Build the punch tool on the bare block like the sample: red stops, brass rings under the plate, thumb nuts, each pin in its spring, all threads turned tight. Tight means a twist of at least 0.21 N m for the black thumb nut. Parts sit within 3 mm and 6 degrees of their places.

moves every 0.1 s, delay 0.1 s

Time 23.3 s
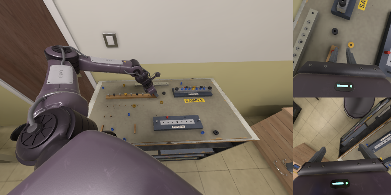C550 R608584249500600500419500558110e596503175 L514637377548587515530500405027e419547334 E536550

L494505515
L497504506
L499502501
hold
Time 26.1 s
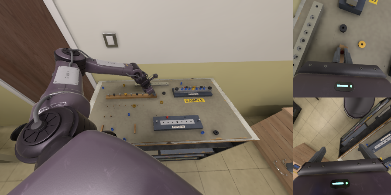C550 R608584249500600500419500558110e595503175 L513646383548587515530500405012e423551336 E536550

L502474496
L514473483
L528478470e510491504
L540486459e519493508
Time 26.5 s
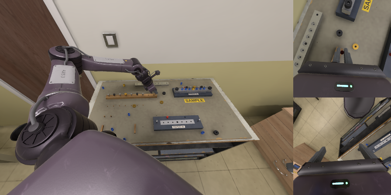C550 R608584249500600500419500558110e596503174 L517636378548587515530500405012e422548335 E536550

L545492453e529496511
L547497450e536498512
L547498450e541498511
L546500450e545498509
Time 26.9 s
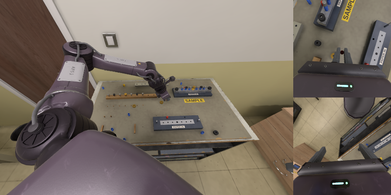C550 R608584249500600500419500558110e595503175 L537634358547587515530500405012e432546339 E536550

L545501452
L540504456
L534505464
L523508475
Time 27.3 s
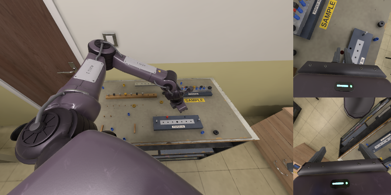C550 R608584249500600500419500558110e595503175 L556635338547587515530500405012e453546342 E536550

L514508484
L505507492
L500505498
L498503500
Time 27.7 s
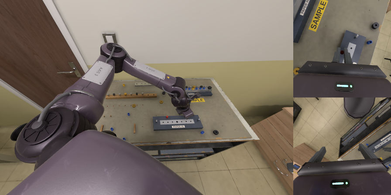C550 R608584249500600500419500558110e595503175 L562638332547587515530500405012e462548342 E536550

hold
hold
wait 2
L498499500
L497499501
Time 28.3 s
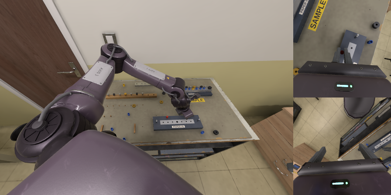C550 R608584249500600500419500558110e595503175 L562639332547587515530500405012e463549342 E536550

hold
hold
hold
L499502499
L499504499
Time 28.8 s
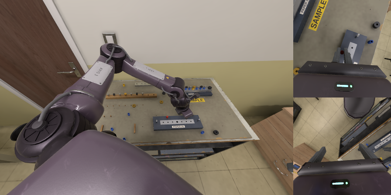C550 R608584249500600500419500558110e595503175 L562639332547587515530500405012e462549342 E536550

L499505499
L499506500
L499508500
L499509500
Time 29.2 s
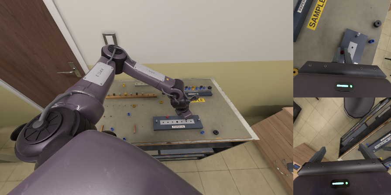C550 R608584249500600500419500558110e595503175 L562641332548587515530500405012e463550342 E536550

L499507499
L498504499
hold
hold
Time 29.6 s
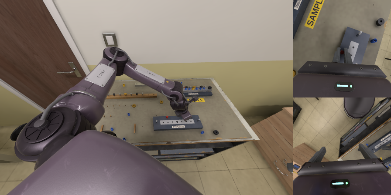C550 R608584249500600500419500558110e595503175 L562645332547587515530500405012e463552342 E536550

hold
L499499500500500500530
hold
hold
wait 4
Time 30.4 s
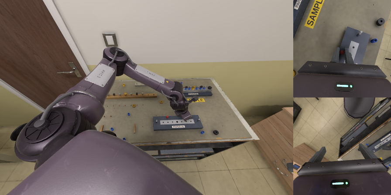C550 R608584249500600500419500558110e595503175 L562645332547587515530500405024e463552342 E536550

hold
L498494500
L496483500e498489501
L485479503
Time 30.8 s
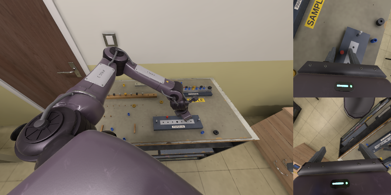C550 R608584249500600500419500558110e595503175 L562644332547587515530500405042e463552342 E536550

L466484509
L451491514
L444495517
L442497518
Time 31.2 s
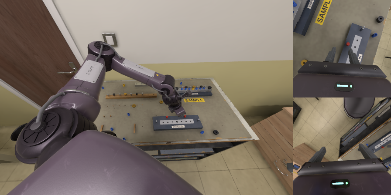C550 R608584249500600500419500558110e595503175 L549637336547587515530501405042e448547342 E536550

L442499517e440500484
L443500517e441503478
L444501516e445504473
L442503516
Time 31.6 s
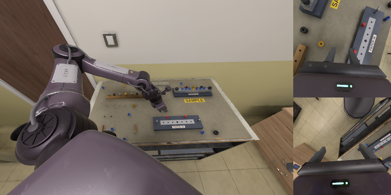C550 R608584249500600500419500558110e596503175 L524636344548586515530500405042e421548335 E536550

L442503517
L442505517
L443507518
L447508516
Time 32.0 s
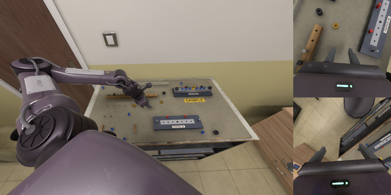C550 R608583249500600500419500558110e596503175 L498638352548586515530500405042e398552318 E536550

L454508513
L464509510500500500500
L476509507
L486508504
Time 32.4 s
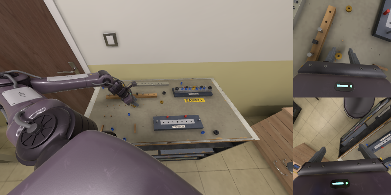C550 R609583249500600500419500558110e596502175 L478642358548586515530500405042e389555305 E536550

L493506501
hold
L500500499
hold
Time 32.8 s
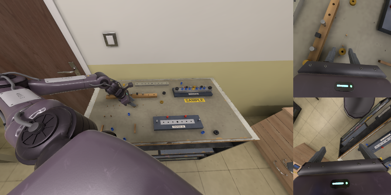C550 R609583249500600500419500558110e596502175 L474645359548587515530500405042e388555303 E536550

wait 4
L502499498
hold
hold
hold
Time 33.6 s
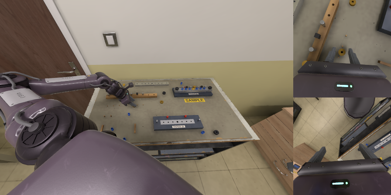C550 R608583249500600500419500558110e596502175 L474645359548587515530500405042e388555304 E536550

L500505498
L500511498
L500512499
L500510499
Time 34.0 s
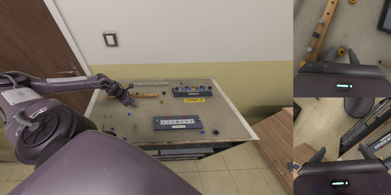C550 R608583249500600500419500558110e596502175 L475647359548587515530500405042e389555305 E536550

L500506499
L500503499
hold
L500500498
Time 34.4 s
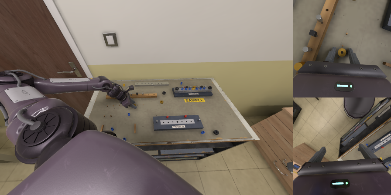C550 R608583249500600500419500558110e596502175 L475651359548587515530500405042e390555306 E536550

hold
hold
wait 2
R502500499501499500500
R504500500503498501500
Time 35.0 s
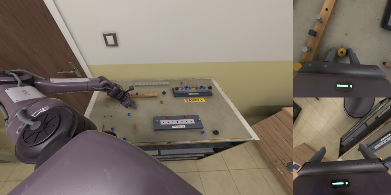C550 R608583249500600500419500558110e596502175 L475651359548587515530500405042e390555306 E536550

R506499500505497502500
R509499500506496502500
R511500501507495502500
R512502502508494502500
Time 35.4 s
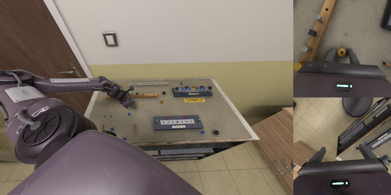C550 R611583250497600506416494554110e597506171 L475651359548587515530500405042e390555306 E536550

R514502503510493501500
R515503504511492501500
R516505504512491501500
R516507506513490501500
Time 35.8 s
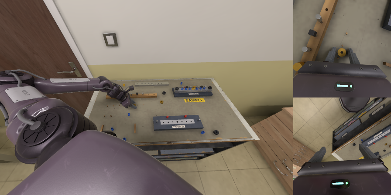C550 R617584252493598520411485543110e599514165 L475651359548587515530500405042e390555306 E536550

R515510508514489500500e510533489
R514512510514487500500e512537492
R513515514515486499500e511538495
R511518517515485497500e511542498
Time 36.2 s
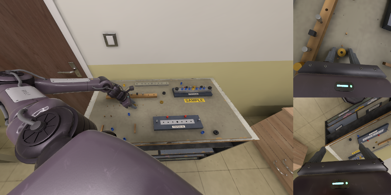C550 R624589256487591539405476523110e603529160 L475651359548587515530500405042e390555307 E536550

R507519521516484496500e511545502
R503522526516483495500e511544508
R498523533516481493500e511544515
R492525538516480492500e511546521
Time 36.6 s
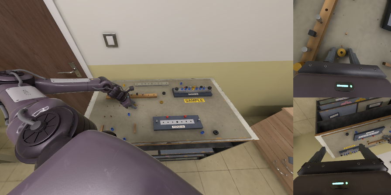C550 R628598266479581555402480493110e608548161 L475651359548587515530500405042e390555307 E536550

R487524544516479491500e510543527
R481522550516478489500e510539534
R474519554516477487500e509534540
R466517556516475486500e507530545
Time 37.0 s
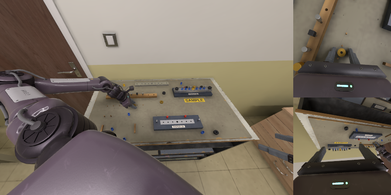C550 R623609286469569565409498458110e612567173 L475651359548587515530500405042e389555307 E536550

R460515558515474484500e505526550
R454512559515474482500e502521553
R449508557516473481500e499515555
R445505555516472479500e497508557
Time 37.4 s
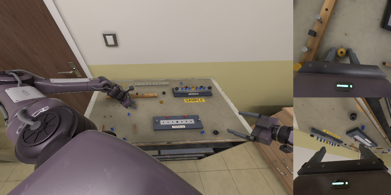C550 R605616312458562566436531430110e615578194 L474651359548587515530500405042e389555306 E536550

R443503551515472477500e495502558
R441501547515472476500e491497557 L499499499
R441499542515472475500e488492555
R443499537515472474500e486487553
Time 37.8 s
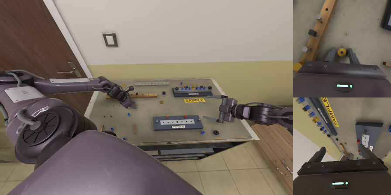C550 R580618336451563560486562423110e612580219 L474651358548587515530500405042e389555306 E536550

R446499532515472474500e483484549
R450499527514473474500e480483546
R454499523513474474500e478481543
R459499520513475474500e478477539
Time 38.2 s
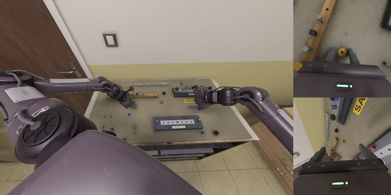C550 R555619351453570553544571445110e605573241 L474651358548587515530500405042e390555306 E536550

R464498518513476474500e477477534
R468498515512478475500
R473498513510479477500
R478498511509481478500
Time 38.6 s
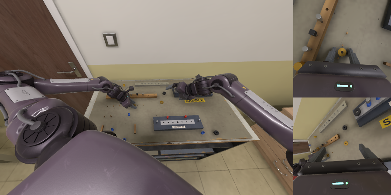C550 R538619360463577552583552482110e595563256 L475651358548587515530500405042e390555305 E536550

R481497510509483479500
R484497508508485481500
R488497507506487484500
R490497506505489486500
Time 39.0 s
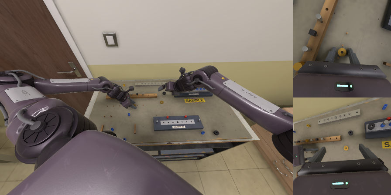C550 R530618365474581553597523513110e586555264 L475651358548587515530500405042e390555305 E536550

R493497505505491488500
R495497502504493491500
R497497501502495494500
R498498500501497497500
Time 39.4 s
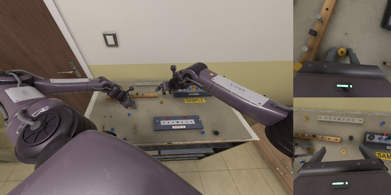C550 R526617368482581556596503528110e581551267 L475651358548587515530500405042e390555305 E536550

hold
hold
R500499498
hold
R500499497
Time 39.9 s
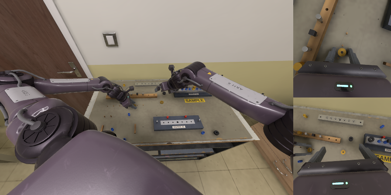C550 R526617369482581556595500530110e579550268 L475651358548587515530500405042e390555306 E536550

R500498496
hold
hold
hold
R500509498500500500460
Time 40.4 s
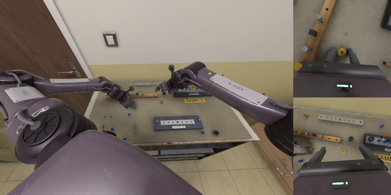C550 R525617368482581556595500530110e580550268 L475651358548587515530500405042e390555306 E536550

R500521498501500500460
R500532499501500500460
R501539498500501500460
R501540498500501500460
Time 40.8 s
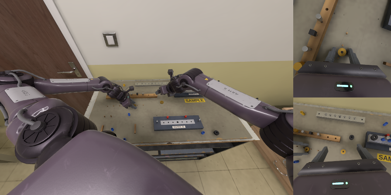C550 R525625368482581556595500530088e580555268 L475651358548587515530500405042e390555306 E536550

R500536498501500500467
R500527498
R500518498
R500510498500500500500
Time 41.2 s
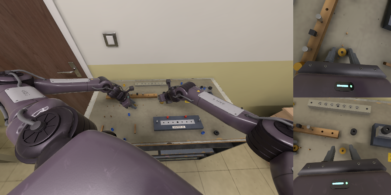C550 R526641368483581557595500530041e577563268 L475651358548587515530500405042e390555305 E536550

R500505498
hold
hold
hold
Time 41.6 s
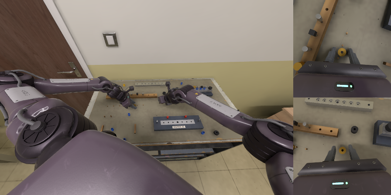C550 R525645368483581556595500530041e577565268 L475651358548587515530500405042e390555305 E536550

hold
hold
R501499499
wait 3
R500505498
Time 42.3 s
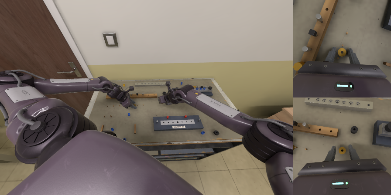C550 R526645368483581556595500530041e576565268 L475651358548587515530500405042e390555305 E536550

R499511498
R499512498
R500510498
R501506498
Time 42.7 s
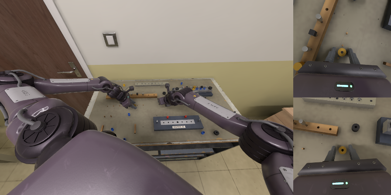C550 R525649368483581556595500530041e575567268 L475651358548587515530500405042e390555305 E536550

R501503498
hold
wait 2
R500499499500500500460 L500499499500500500460
hold
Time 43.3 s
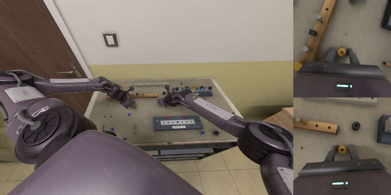C550 R525651368483581556595500530041e575568268 L475651358548587515530500405042e390555306 E536550

R500499498
hold
hold
hold
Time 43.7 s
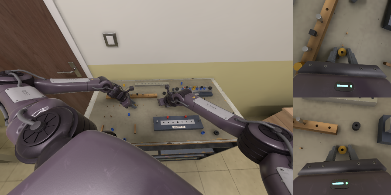C550 R525651368483581556595500530030e575568268 L475651358548587515530500405028e390555306 E536550

hold
hold
R500492498 L500492498
R500479498 L500479498
R509469492 L507470491500504500500
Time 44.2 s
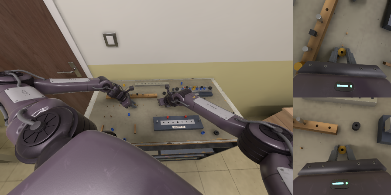C550 R525650368483581556595500530026e575568268 L475650358548586515530500405027e390555305 E536550

R523466480 L521465478500511500500
R537471469 L535469466500519500500
R547478462 L544476458500524500500
R552484459 L548484454500527500500
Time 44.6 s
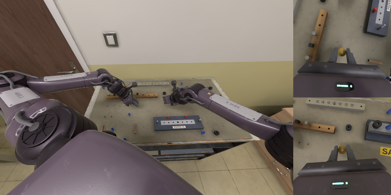C550 R535637361483581557596499530026e590560262 L484637350550586507514500401027e390554305 E536550

R553489458 L549489452500528500500
R552493457e536489454 L545494455500526500500
R551496456 L538497460499523500500e537491536
R548497459 L530501468499518500500e536492530
